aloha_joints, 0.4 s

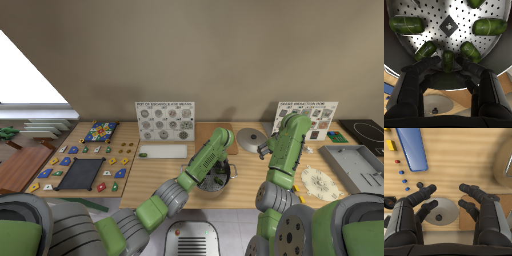R joints 30 -12 79 45 122 146 2, 455 -413 202, 0 0 -100, 0 100 0, 43, tips 18 -30 146, 18 30 146, -18 30 146, -18 -30 146. L joints -43 12 37 58 133 130 43, 454 -145 131, 5 -5 -100, 69 73 0, 28, tips 18 22 146, 18 -22 147, -18 -22 146, -18 22 147. Torso joints 847. Base. Head 0 49. Camera 111 -2 831, 65 0 -76, 0 -100 0
[-0.743, 0.203, 0.653, 1.018, 2.325, 2.260, 0.742, 0.22, 0.018, 0.022, 0.146, 0.018, -0.022, 0.147, -0.018, -0.022, 0.146, -0.018, 0.022, 0.147, 0.521, -0.217, 1.374, 0.794, 2.125, 2.543, 0.032, 0.34, 0.018, -0.030, 0.146, 0.018, 0.030, 0.146, -0.018, 0.030, 0.146, -0.018, -0.030, 0.146, 0.847, 0.000, 0.000, 0.000, 0.001, 0.861]

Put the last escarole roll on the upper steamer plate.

[-0.743, 0.203, 0.667, 1.015, 2.312, 2.282, 0.729, 0.23, 0.018, 0.023, 0.146, 0.018, -0.023, 0.146, -0.018, -0.022, 0.146, -0.018, 0.022, 0.147, 0.521, -0.216, 1.374, 0.794, 2.125, 2.543, 0.032, 0.35, 0.018, -0.030, 0.146, 0.018, 0.030, 0.146, -0.018, 0.030, 0.146, -0.018, -0.030, 0.146, 0.848, 0.000, 0.000, 0.000, -0.002, 0.861]
